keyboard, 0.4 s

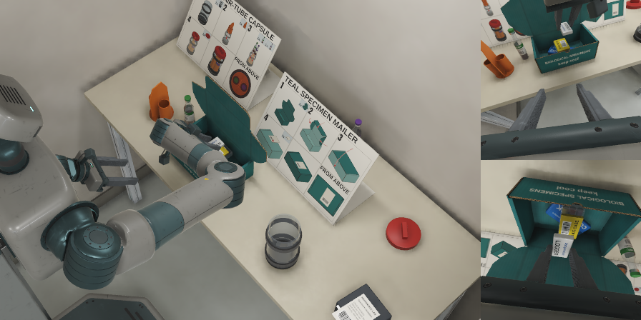R -110 1776 1242, 48 78 39, -64 1 77, 37. L -369 1781 1141, 66 64 38, 49 0 -87, 68. Base. Camera 2697, -1 83 55, 100 1 0

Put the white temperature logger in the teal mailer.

R> a4 f5 w7 x10
